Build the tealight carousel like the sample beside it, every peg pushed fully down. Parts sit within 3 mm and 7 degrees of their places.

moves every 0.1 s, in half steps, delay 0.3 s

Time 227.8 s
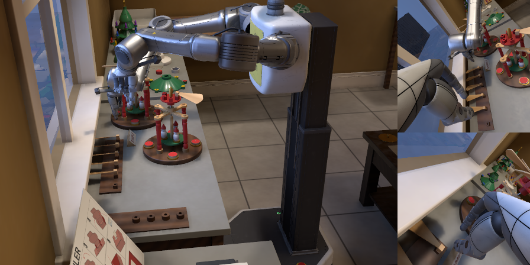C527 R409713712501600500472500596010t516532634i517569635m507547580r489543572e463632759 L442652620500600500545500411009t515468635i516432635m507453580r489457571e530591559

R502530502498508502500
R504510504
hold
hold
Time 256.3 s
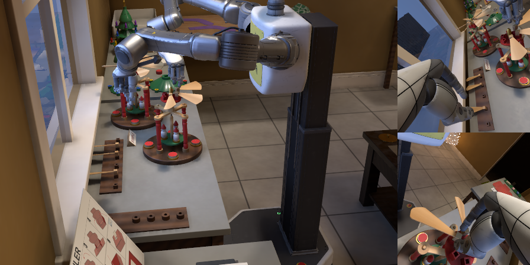C527 R478669700500600500554500416009t516533634i517569636m507547580r489544571e476599803 L442652620500600500545500411009t515468635i516432635m507453580r489457571e530591559

R504510496500502500500
R507522491500504500500
R508526493
R504522500
R502512502
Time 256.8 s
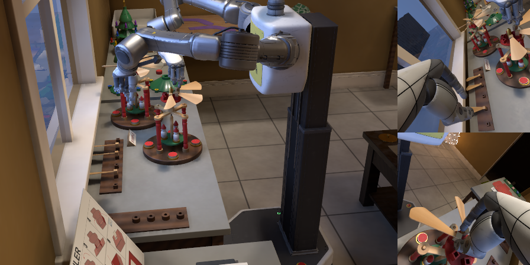C527 R478671699500600500554500416009t516533634i517569636m507547580r489544571e476599803 L442652620500600500545500411009t515468635i516432635m507453580r489457571e530591559

hold
hold
hold
Rt500503500i500496500
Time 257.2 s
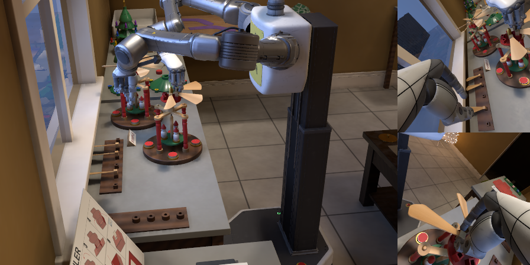C527 R479675699500600500553500415009t516533634i517569636m507547580r489544571e475601802 L442652620500600500545500411009t515468635i516432635m507453580r489457571e530591559

Rt501505500i500495500
Ri501494500
Rt501504500i501494500
Rt500501499i500497499
Rt501506498i501494497m500500498r500500499
Rt501511496i501490496m500500496r500500497
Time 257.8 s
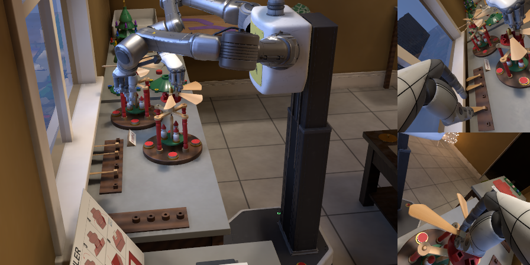C527 R479675699500600500553500415003t516536634i517565636m507547580r489544571e475601802 L442652620500600500545500411009t515468635i516432635m507453580r489457571e530591559

Rt501512497
Rt501511497m500500497r500500497
Rt501511497i502490497m500500497r500500497
Rt501510497m500500497r500500497
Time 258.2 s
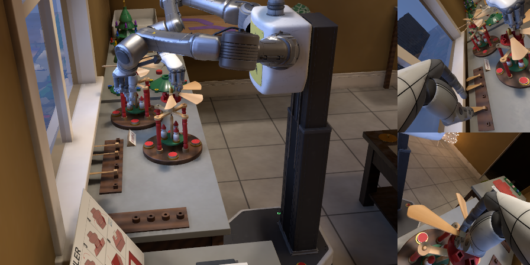C527 R479675699500600500553500415002t516537634i517563635m507547578r489544570e475601802 L442652620500600500545500411009t515468635i516432635m507453580r489457571e530591559

Rt501510497m500500497r500500497
Rt501510497m500500497r500501497
hold
Rt501510497m500500497r500501497
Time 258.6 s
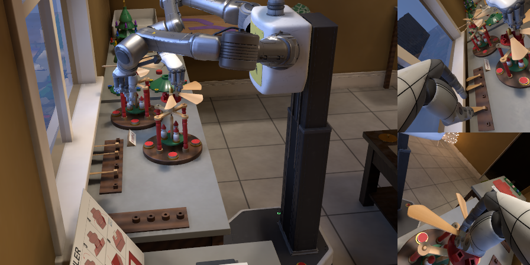C527 R479675699500600500553500415001t516537634i518563635m507548575r489544566e475601802 L442652620500600500545500411009t515468635i516432635m507453580r489457571e530591559

R500502502500500498500
R496504504501500492500t501510497m500500497r500501498
R494506504501500488500
R492506503501500488500
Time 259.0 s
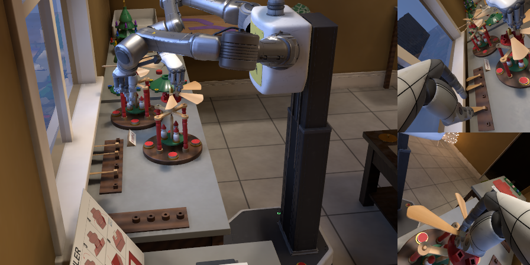C527 R479675699500600500553500415002t516537634i518563635m507548571r489545563e475601802 L442652620500600500545500411009t515468635i516432635m507453580r489457571e530591559

R496504502501500490500
hold
hold
R502500502500500500500
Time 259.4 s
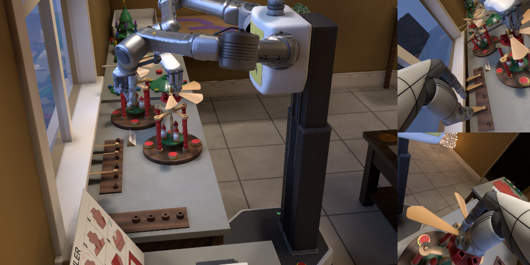C527 R477676699507600501553497415002t516537634i518563635m507548569r489546561e474604801 L442652620500600500545500411009t515468635i516432635m507453580r489457571e530591559

hold
hold
hold
R502498500502500500500t501505498i501495498 L494504522500502500500
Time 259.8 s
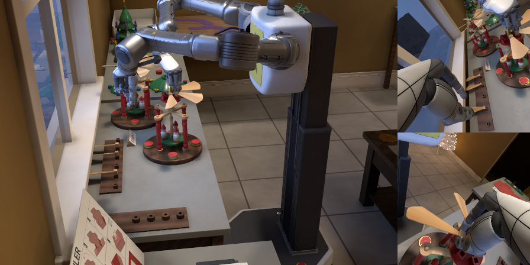C527 R477676699510600501553496415002t516538634i518563635m507548568r489546561e474605801 L442652620500600500545500411009t515468635i516432635m507453580r489457571e530591559

R504498500504500500500t500499500i500499500e495492488 L481514543
Ri500501500 L470534564500506500500
L465554575500508500500
Rt500499500i500501500 L465568579500512500500e425532543
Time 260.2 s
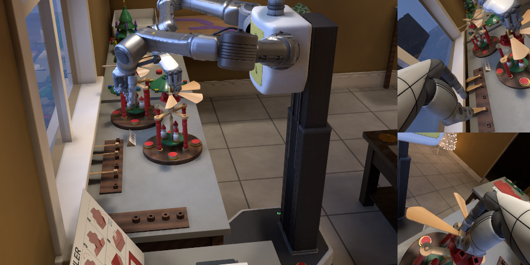C527 R477676699510599502553497415002t516537634i518563635m507548568r489546561e474605801 L441653622500600500544500410009t515468635i516432635m507453580r489457571e529591560

Ri500501500 L467574576500512500500e425536547
R502492502498500500500t499496500i499504500 L467578572500512502500e425542551
R502484502496500500500t499497500i499503500 L469582568500512502500
R502472502t500499500i499503500m500499503r500499503 L470584566500512502500
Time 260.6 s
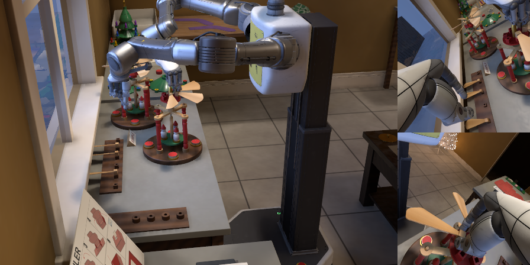C527 R477676699510599503553497415005t516535634i518565636m507548568r489546561e473604800 L433665637501600500538500408009t515468635i516432635m507453580r489457571e515596567

R500460504t500499500m500500505r500499506 L470584566500510502500
R493446517500508500500m500500504r500498507 L470586566500510502500e440560562
R482438535500516502500m500500507r500499506 L470586564500512502500
R470444558500526504500r500499504e546464559 L470586564500512504500
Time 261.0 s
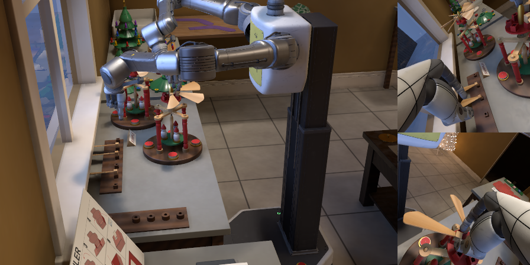C527 R477672699510600502553496415009t516533634i517568636m507547570r489545563e474603801 L426682650501600500530500405009t515468635i516432635m507453580r489457571e502605576

R459456575500534504500m500500506r500500503e557472570 L474590562500512502500
R452466584500538504500m500500502e563478572 L474590558500512502500
R450472586500540504500m500500502e565484568 L476594554500512502500
R450474584500540506500e562486558 L479596544500510502500
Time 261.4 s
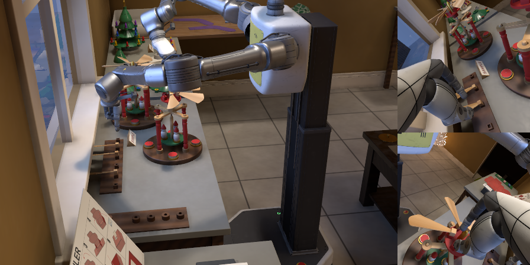C527 R472661707508600500541497409010t516532634i517569636m507547578r489543570e480597809 L420700663501600500522500403009t515468635i516432635m507453580r489457571e491618589

R450476582502538506500e560488552 L484594533500508502500
R450480584504538506500e555492544 L491578519500506502500
R450482584504538504500e551496539 L498556506
R452484582502538504500e548494533 L502528500
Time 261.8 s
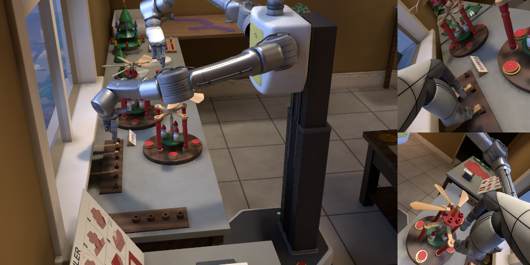C527 R461656725505600498514497401010t516532634i517569636m507547580r489544571e494592824 L414720674501600500514500401009t515468635i516432635m507453580r489457571e484634604

R455488575502536504500
R462494563504526504500
R471498546502516504500 L502498498500502502500
R486500523
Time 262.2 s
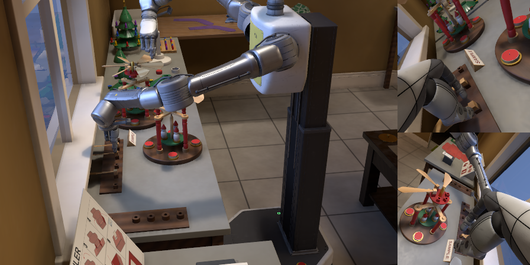C527 R450653742502600498487499401010t516532634i517569636m507547580r489544571e506591832 L413730676501600500512500401009t515468635i516432635m507453580r489457571e483643611

R496500506
R502498498502500500500
hold
hold
